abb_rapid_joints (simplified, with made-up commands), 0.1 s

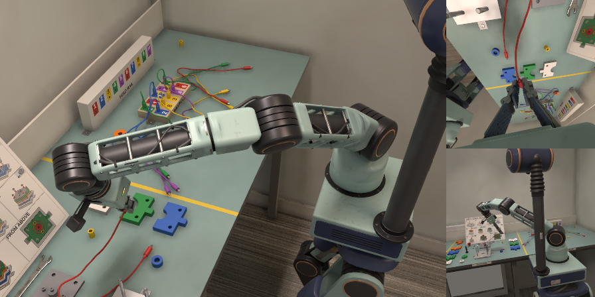R joints -64 55 -41 52 7 94 -64, 491 339 1098, 6 -47 -88, 99 13 0, 10. Torso joints 406. Base. Camera 25 926 1928, 27 -68 -68, -93 -36 0
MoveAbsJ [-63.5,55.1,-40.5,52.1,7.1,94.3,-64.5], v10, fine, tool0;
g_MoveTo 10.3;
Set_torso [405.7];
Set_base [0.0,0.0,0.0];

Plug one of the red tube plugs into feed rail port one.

MoveAbsJ [-66.0,48.1,-41.4,54.5,2.9,94.2,-74.2], v400, fine, tool0;
g_MoveTo 0.0;
